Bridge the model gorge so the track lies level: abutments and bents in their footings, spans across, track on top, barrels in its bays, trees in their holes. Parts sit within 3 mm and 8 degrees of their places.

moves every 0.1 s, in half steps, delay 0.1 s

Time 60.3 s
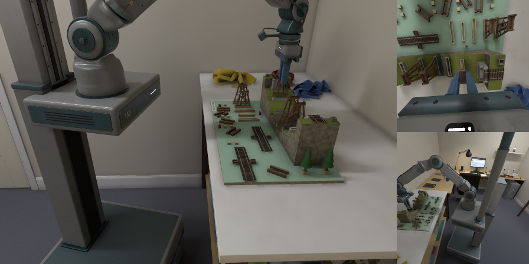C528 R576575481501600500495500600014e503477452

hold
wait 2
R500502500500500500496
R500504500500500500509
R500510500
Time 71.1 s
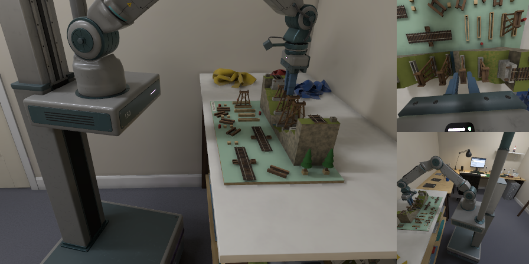C528 R577579468500600500495500600019e503478446

hold
hold
hold
hold
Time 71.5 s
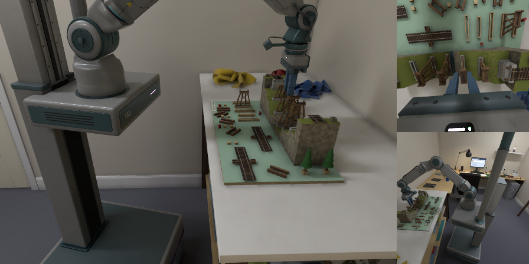C528 R577579468500600500495500600019e503478446

hold
hold
hold
hold
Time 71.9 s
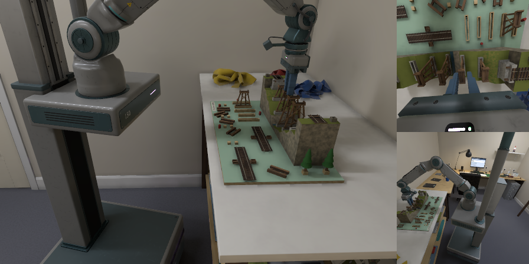C528 R577579468500600500495500600019e503478446

hold
hold
hold
hold
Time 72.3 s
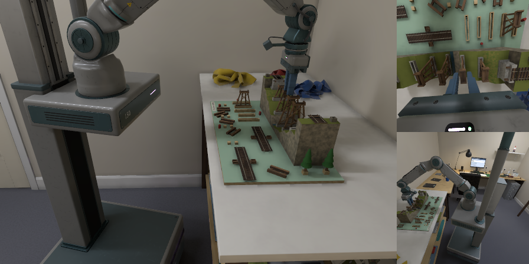C528 R577579468500600500495500600019e503478446

hold
hold
hold
hold
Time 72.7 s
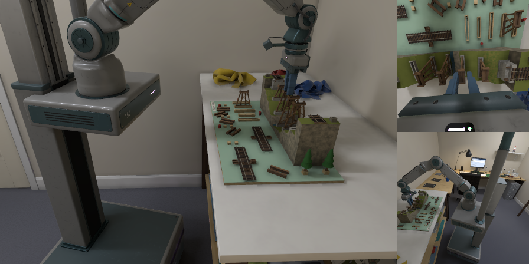C528 R577579468500600500495500600019e503478446

hold
hold
hold
hold
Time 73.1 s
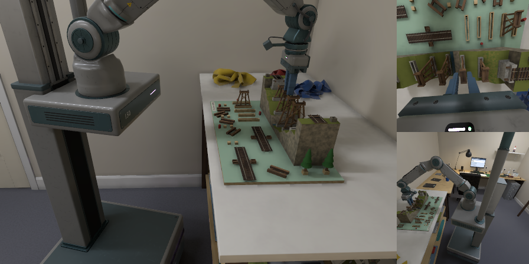C528 R577579468500600500495500600019e503478446

hold
hold
hold
hold
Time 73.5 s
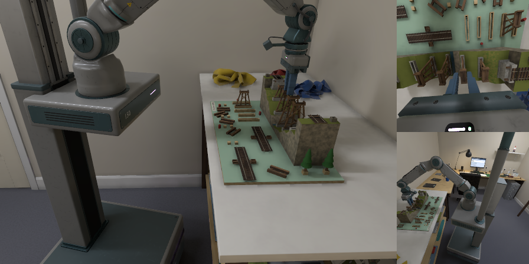C528 R577579468500600500495500600019e503478446

hold
hold
hold
hold
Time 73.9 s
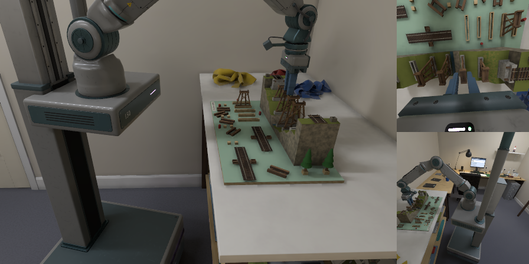C528 R577579468500600500495500600019e503478446

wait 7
R500500500500500500512
hold
hold
hold
hold
hold
R500496500
R500484500
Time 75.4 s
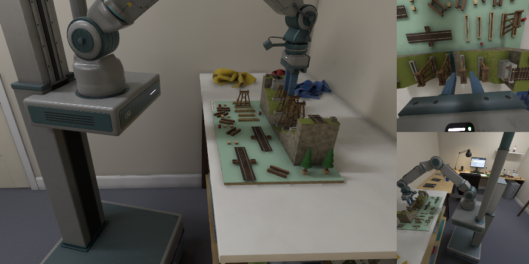C528 R577579468500600500495500600031e503478446

R497474503e489488493
R492470509
R481474521
R459484548
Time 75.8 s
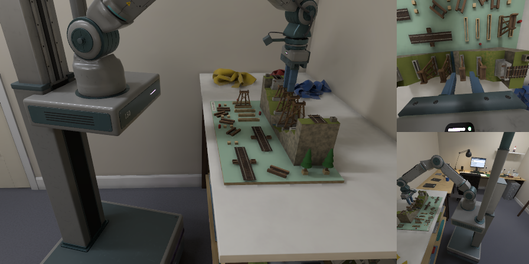C528 R576574469501600500495500600031e500475446

R438498573500500500503
R421514590
R415526595500500500494
R413536596
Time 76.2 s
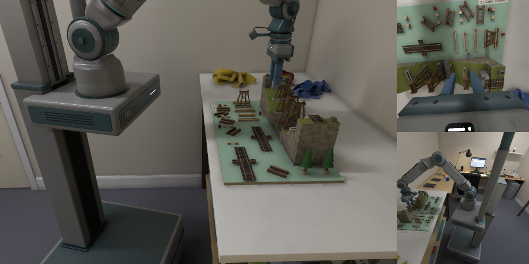C528 R563575484501600500495500600034e495468454

R421540590
R439544570500500500500
R458540547
R478528523
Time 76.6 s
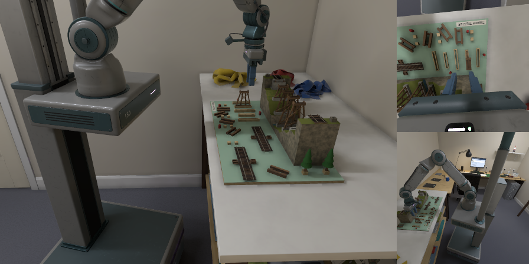C528 R548583501501600500495500600028e494467463

R492516509
hold
hold
hold
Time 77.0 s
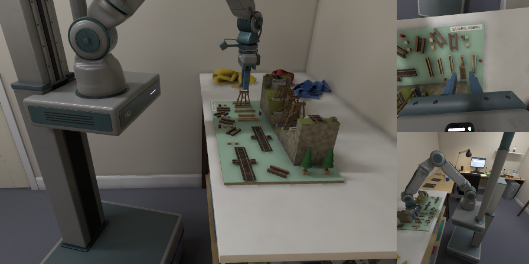C528 R546586503501600500495500600028e495467464

R500500500
R500504500
R500514500
R502524499
R502526499e514516499
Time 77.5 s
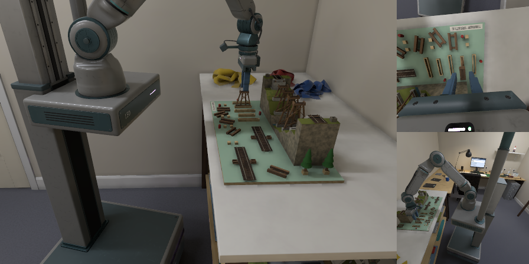C528 R546589503501600500495500600028e496469465

R502520499
R499510498
hold
R500500500
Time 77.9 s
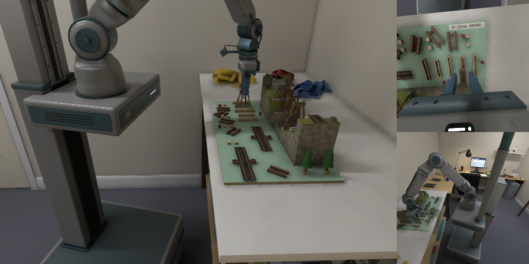C528 R546592503501600500495500600028e498470465

R500500500500500500484
hold
hold
hold
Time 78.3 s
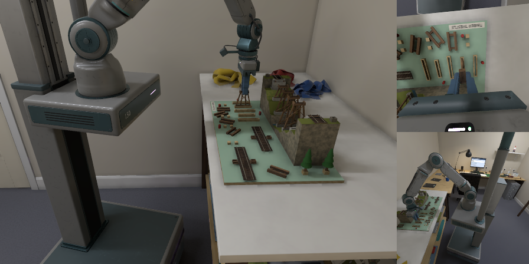C528 R546592503501600500495500600014e498470465

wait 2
R500494500
R500486500
R500470500
R502454499
R504444492
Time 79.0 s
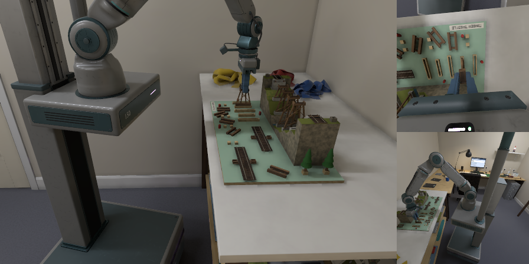C528 R546588503501600500495500600014e495468464

R511440478
R524440447
R536440417
R545440394
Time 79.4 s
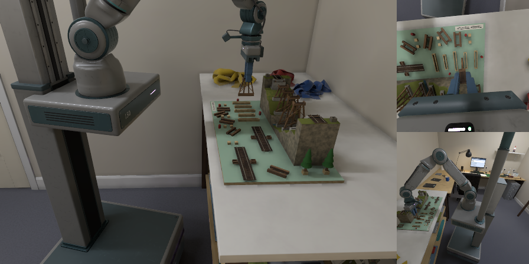C528 R550575496501600500495500600014e490462457

R549442383
R551442379
R551442379
R551450379e499510444
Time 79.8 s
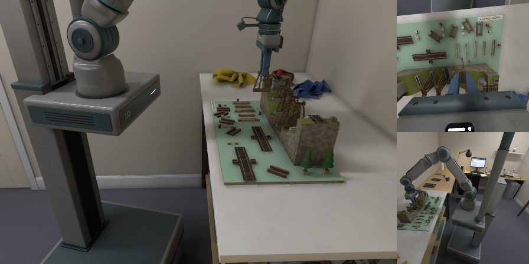C528 R560563472501600500495500600014e487461445

R552464380e507520445
R553480378e517528448
R551494382
R547510390
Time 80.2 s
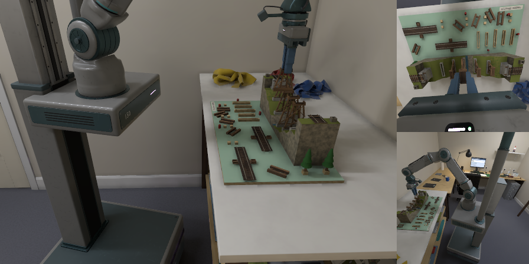C528 R570556447501600500495500600014e490466435

R541524405
R528550433
R515572465
R504576489
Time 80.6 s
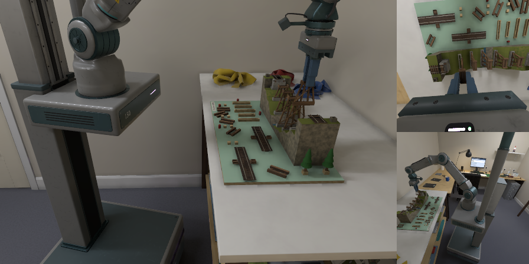C528 R577563430500600500495500600014e496475428

R502564499
R498538501
R500516500
hold
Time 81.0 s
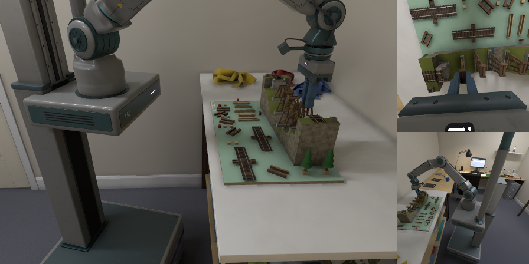C528 R578575429501600500495500600014e498479428

R500500500
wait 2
R500502500500500500496
R500504500500500500509
R500510500
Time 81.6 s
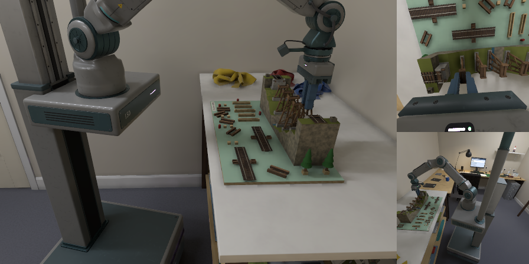C528 R578575429501600500495500600014e498479428

R500516500
R500518500
R500516500
R500510500500500500509
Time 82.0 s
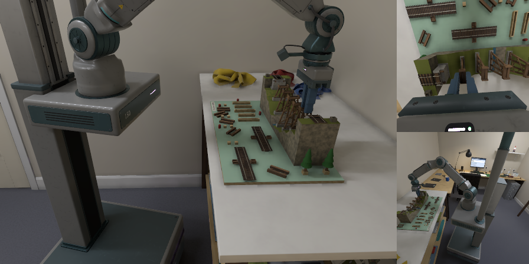C528 R578578429501600500495500600014e499480427

hold
hold
R498500501500500500515
R498500501500500500504
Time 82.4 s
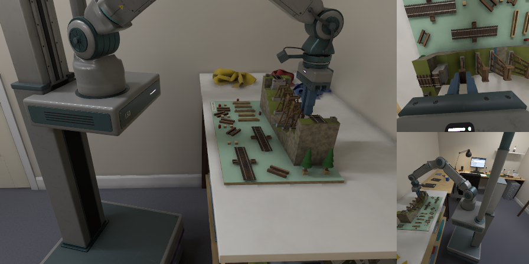C528 R578579429501600500495500600029e499480427

R500500500500500500497
hold
R500500500500500500497
hold
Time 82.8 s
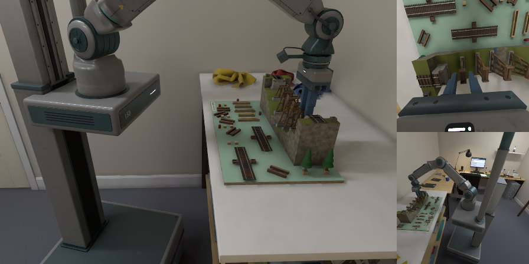C528 R578579429501600500495500600025e499480427

hold
R500500500500500500497
hold
R500500500500500500497
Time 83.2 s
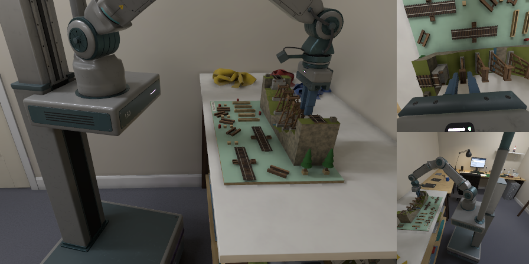C528 R578579429501600500495500600020e499480427

hold
hold
R500500500500500500514
hold
hold
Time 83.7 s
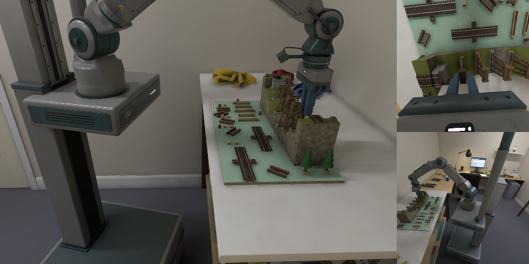C528 R578579429501600500495500600031e499480427

hold
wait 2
R500492500
R500482500
R495468504
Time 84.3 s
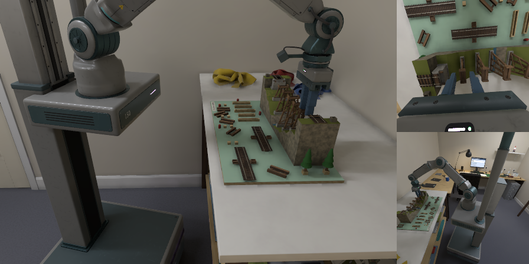C528 R578578429501600500495500600031e499480428

R489456509500502500500
R469466525500508500500
R442498547500514500500e467456514
R419528565500520500508
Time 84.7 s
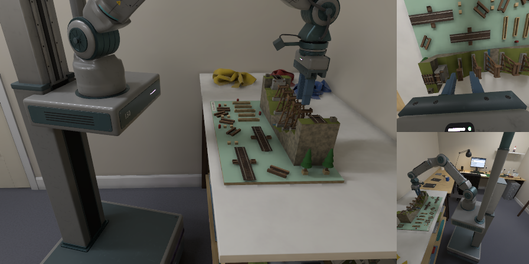C528 R572572434501600500501500600031e494472430

R404546575500522500500
R398552580501524502500
R396554581501524502500
R398554580500524500500
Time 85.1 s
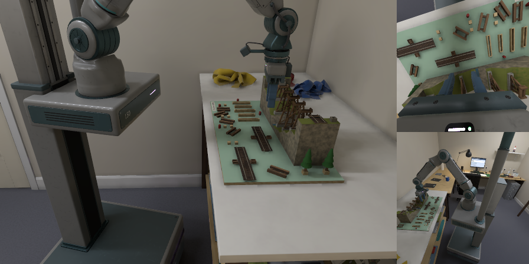C528 R552583450501600500517500599039e488464438

R396554581500524500500
R402554576500522500500
R416554565501518502500
R441552548501514502500
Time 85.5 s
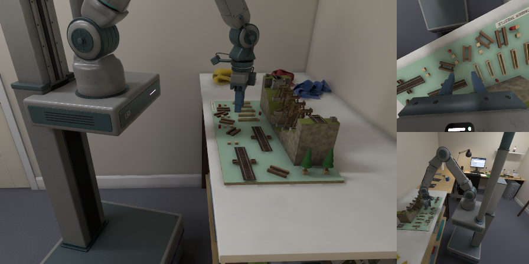C528 R532594466501600500532500595039e488461450

R467550526
R486540511
R496524501
R500510500
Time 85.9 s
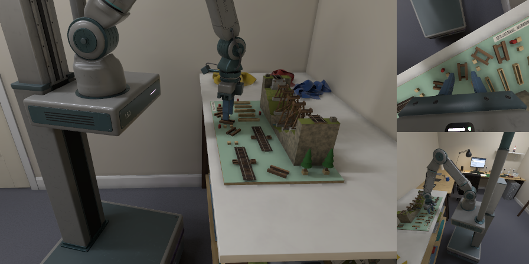C528 R528602470501600500535499594039e492464455

R500504500500502500500
hold
hold
hold
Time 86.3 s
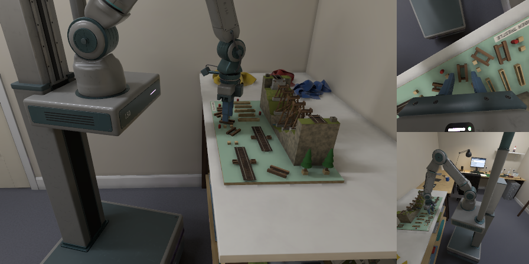C528 R528603470501600500536499593039e492465455

R500506500
R500512500
R500518500
R500518500
R500512500
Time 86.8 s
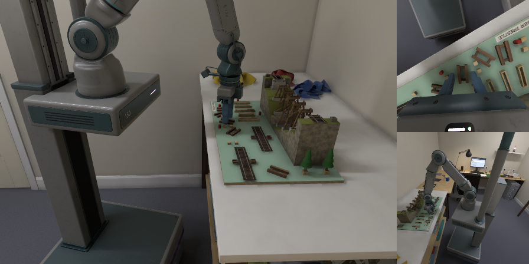C528 R528606470501600500536499593039e495467456

hold
hold
R500500500500500500481
hold
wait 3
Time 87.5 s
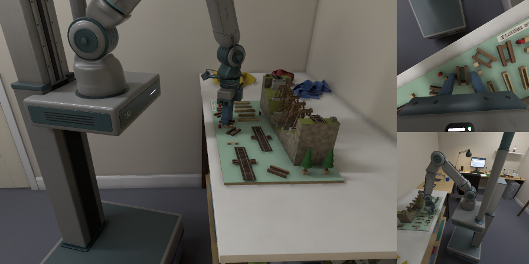C528 R528607470501600500536499593039e495467456

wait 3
R500500500500500500494
hold
hold
R499490498
R499476498
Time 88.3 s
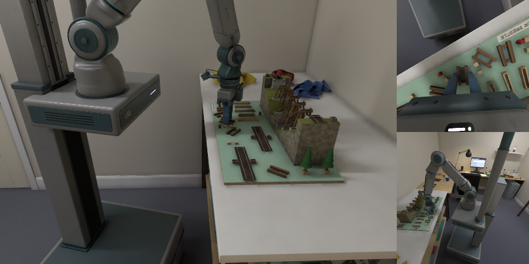C528 R528607470501600500536500593025e495467456

R500446500
R503420500e446452477
R507402497500506500500e435446473
R521398491500514500500
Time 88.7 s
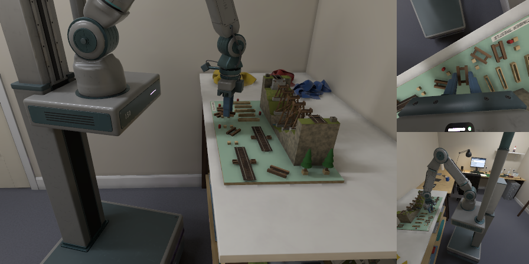C528 R528594470501600500536500593025e485458453

R550402480501534502500
R582412467501552502500
R603440455501568502500
R612470451500576500500
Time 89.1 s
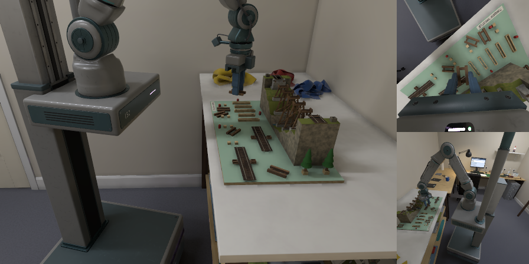C528 R540575464501600501560499580025e480455450

R616492450498578501500
R618498451498576501500
R610502452499574498500
R600506455499568498500e559560496
